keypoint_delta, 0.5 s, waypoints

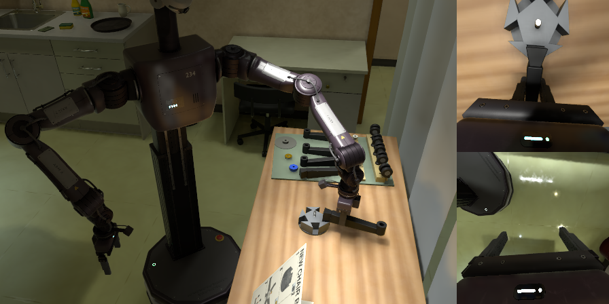R -455 1126 973, 0 100 0, -5 0 -100, 110. L 371 1064 1069, 0 100 -1, 39 1 92, 25. Base. Camera 1127, -2 58 82, 100 4 0

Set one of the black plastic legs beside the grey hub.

R500500500 L498526501494500475514500521 B500500500
